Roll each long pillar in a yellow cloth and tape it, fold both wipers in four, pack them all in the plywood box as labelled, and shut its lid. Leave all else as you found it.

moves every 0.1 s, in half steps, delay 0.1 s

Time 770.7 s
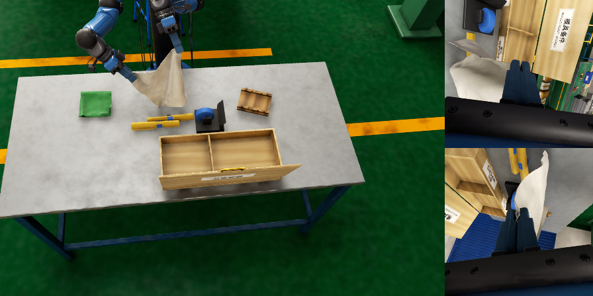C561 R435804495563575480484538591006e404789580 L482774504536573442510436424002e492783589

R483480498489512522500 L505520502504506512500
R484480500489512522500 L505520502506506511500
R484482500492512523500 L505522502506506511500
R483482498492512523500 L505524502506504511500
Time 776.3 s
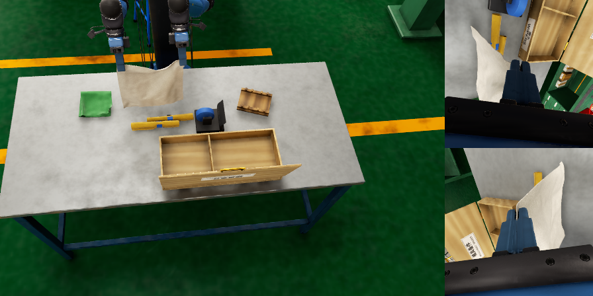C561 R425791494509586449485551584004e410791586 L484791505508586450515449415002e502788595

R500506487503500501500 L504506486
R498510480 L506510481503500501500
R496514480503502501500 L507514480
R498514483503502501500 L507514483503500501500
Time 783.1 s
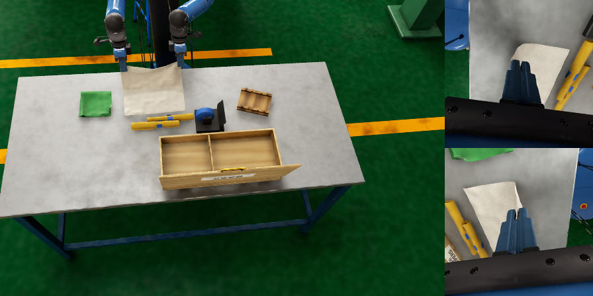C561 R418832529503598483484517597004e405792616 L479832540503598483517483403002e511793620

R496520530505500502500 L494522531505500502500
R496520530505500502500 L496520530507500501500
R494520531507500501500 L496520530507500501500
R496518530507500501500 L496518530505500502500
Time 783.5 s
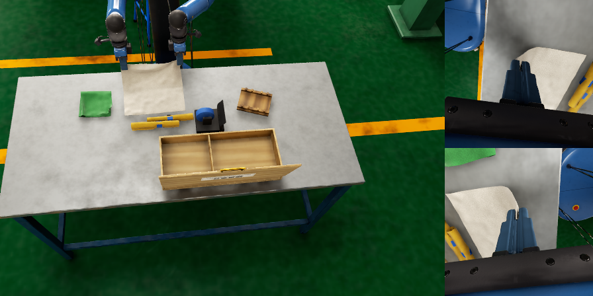C561 R416837536502599487483513598004e404791621 L478837546502599487517487402002e513793624

R497514524505500502500 L495514523505500502500
R498508517 L498510517
R499504510 L500504509503500501500
L499500503
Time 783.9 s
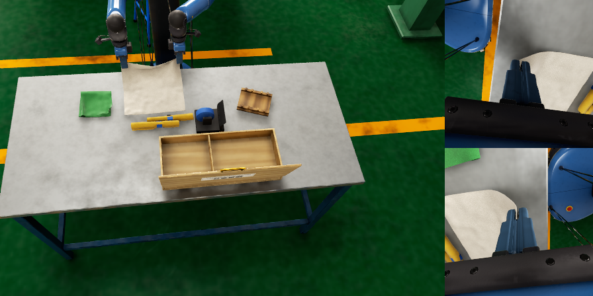C561 R416839540502599490483511598004e404790624 L477839550501599490517490402002e514793626

hold
hold
hold
hold
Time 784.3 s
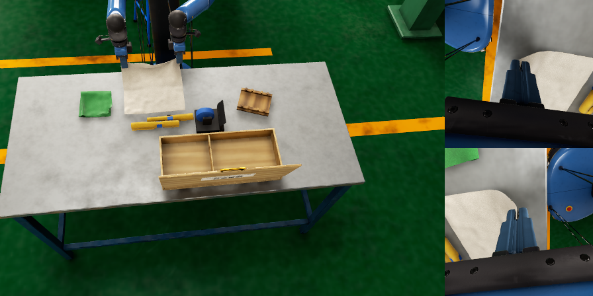C561 R416839540502599490483511598004e404790624 L477839550501599490517490402002e514793626

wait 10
R497500504502500499500 L500500504
R496500509503500501500 L499500510503500501500
R495500516504500500500 L495500516
R495500521504500500500 L493502520504500500500
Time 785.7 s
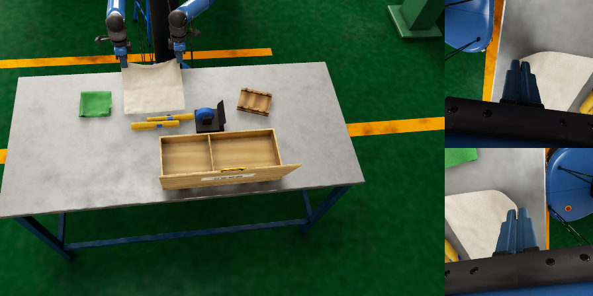C561 R415839541501600491483509598004e404790625 L477839552501600491517491402002e515793627

R495500523505500502500 L494502522504500500500
R494502522 L495500523505500502500
R493502517503500501500 L496500518505500502500
R495500512503500501500 L498500513
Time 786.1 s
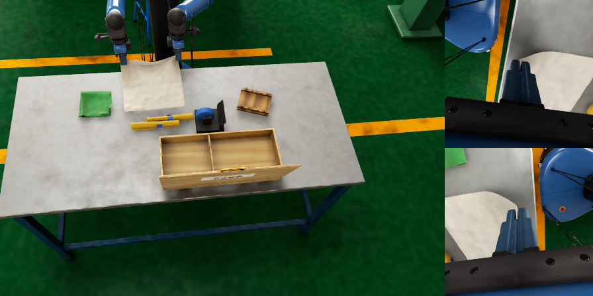C561 R414839546501600494483506598004e404789628 L476839556500600494517494402002e516792628

R498500505
hold
hold
hold
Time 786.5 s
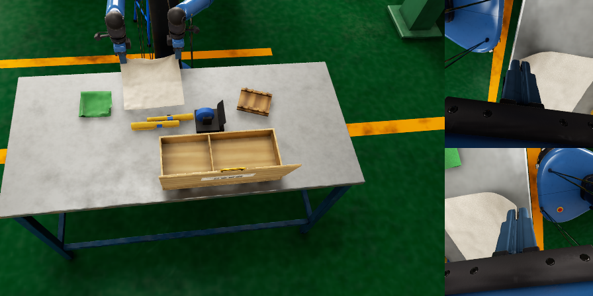C561 R414839547501600495483505598004e404789629 L475839557500600495517495402002e516792628

L498500501
hold
L500500500
hold
hold
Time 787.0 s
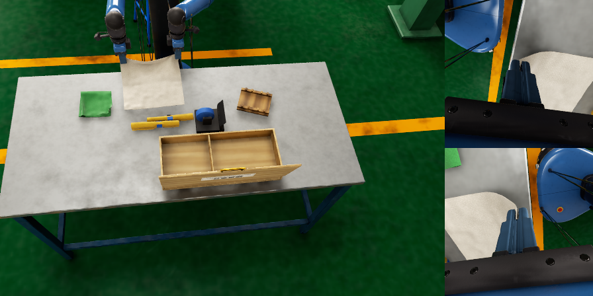C561 R414839547501600495483505598004e404789629 L475840557500600495517495402002e516792628

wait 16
R501496493 L501498493
R502494483502500499500 L502496483
R504494470 L504494470503500501500
R505494463503500501500 L507492462
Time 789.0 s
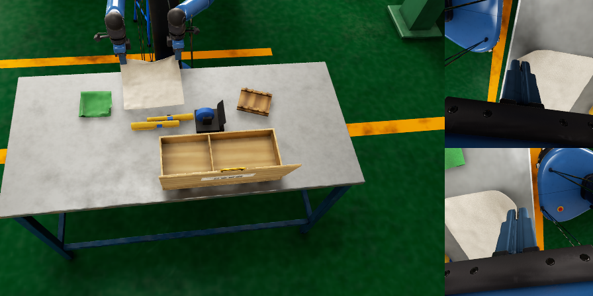C561 R414839543501600496483505599004e404790624 L476839554500600495517496402002e514793626

R506494460 L506494460502500499500
R506496460 L507496462502500499500
R505498463503500501500 L505498463504500500500
R506500465505500502500 L506498465505500502500
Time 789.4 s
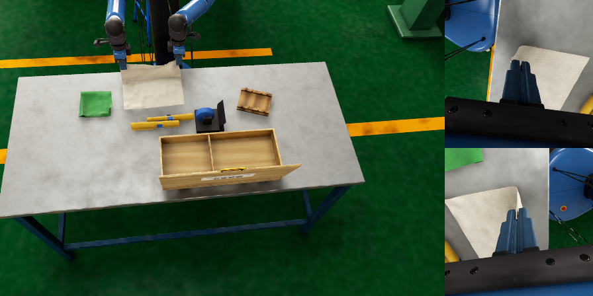C561 R415838535500600497483503599004e405792614 L477838545500600498517498401002e510792618

R506502465507500501500 L506500465507500501500
R507502467509500500500 L505504468507500501500
R504504466508500502500 L504506466507500501500
R504506466508500502500 L506506465508500502500
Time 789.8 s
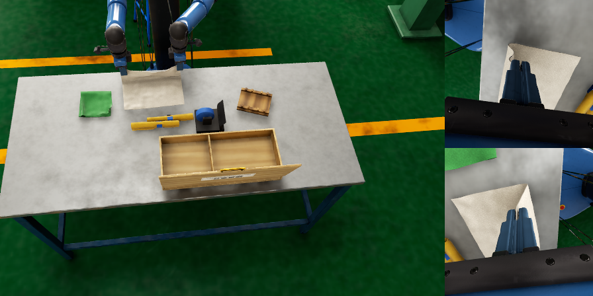C561 R417839527499600503483496599004e407793603 L478839538499600503517503401002e508791610

R505508468510500501500 L507508467510500501500
R505512468510500501500 L505512468510500501500
R507516467510500501500 L505516468510500501500
R507518467512500501500 L505518468513500502500
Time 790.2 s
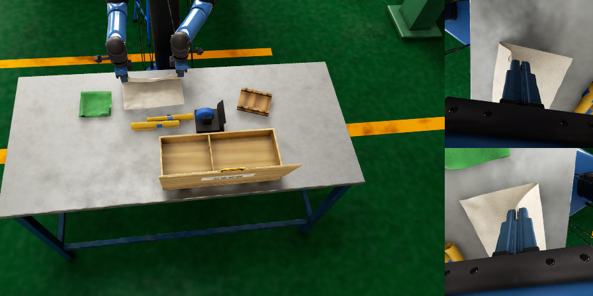C561 R418841520498599511484489598004e408792592 L480842530498599511517511402002e505789600

R506520469513500502500 L506520469513500502500
R504522470511500503500 L504522470510500501500
R505522472510500501500 L505522472510500501500
R505522475510500501500 L505520472513500502500
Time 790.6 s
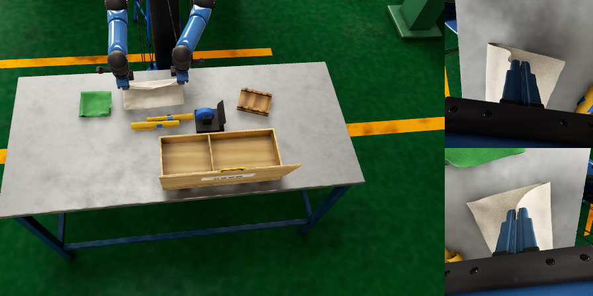C561 R419846513497598520484479597004e410789580 L481847524496598520516520403002e504786589

R505522475510500501500 L505522475511500503500
R503522476510500501500 L503524476510500501500
R503520480510500501500 L503520480509500500500
R502514487507500501500 L501512486505500502500
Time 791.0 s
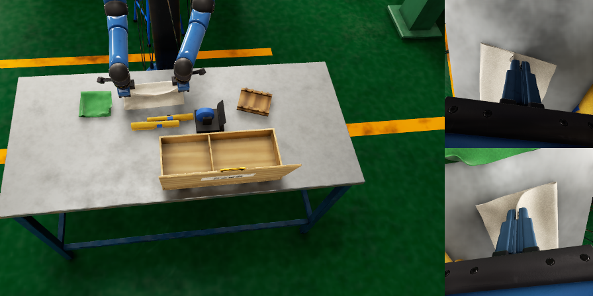C561 R420851508495596528484471595004e411786570 L482852518495596528516528405002e502780578

R502506495 L502506495
R500500500
hold
hold
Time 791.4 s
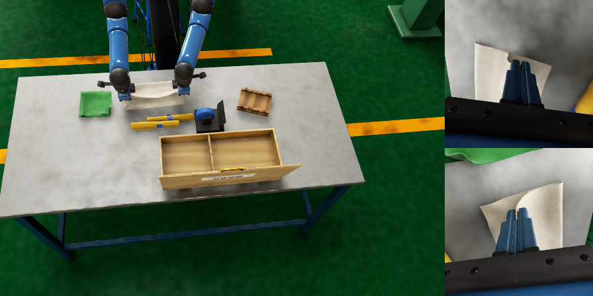C561 R420852507495596529484470594004e412785568 L482852517494596528516529406002e502779577

L498500501502500499500
hold
L500500500
hold
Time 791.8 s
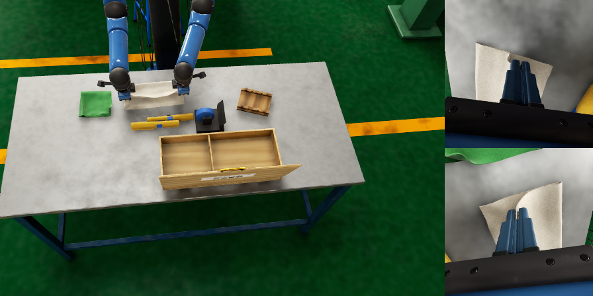C561 R420852507495596529484470594004e412785568 L482852517495596529516530406002e502779577

hold
hold
hold
R501512490508500502500 L501510490504500500500
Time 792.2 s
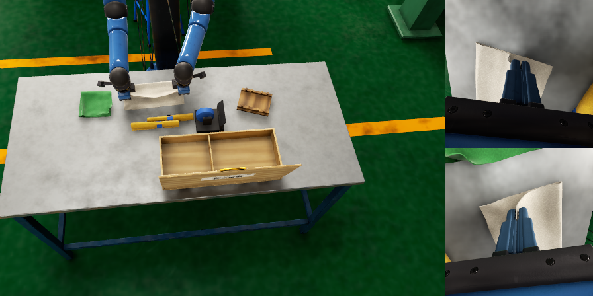C561 R420852507495596529484470594004e412785568 L482852518495596529516529406002e502779577

R503522480515500503500 L503522480508500502500
R505522475517500502500 L504522473506500503500
R504520478517500502500 L504520478504500500500
R501514486513500502500 L503514485
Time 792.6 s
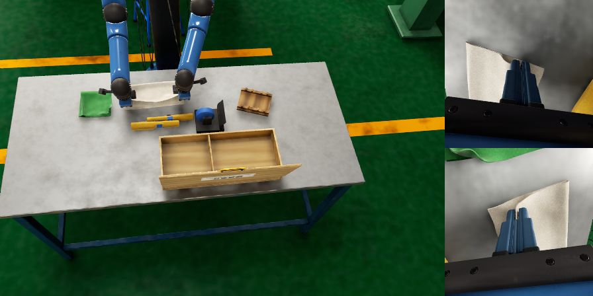C561 R421857503493591541485458590004e414776553 L483857513494594534516535407002e501772566

R502508495 L501508493500500500500
hold
R499498503500500500500
hold
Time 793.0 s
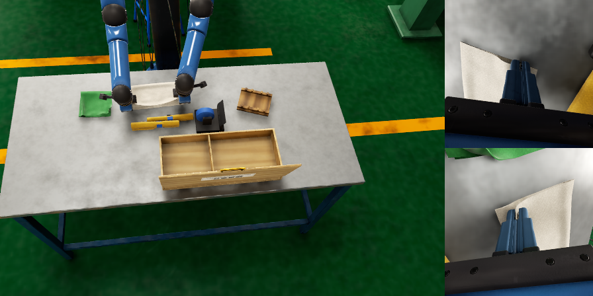C561 R421858502493590543485456589004e415773549 L483858512494594534516534407002e501769563

hold
hold
hold
hold
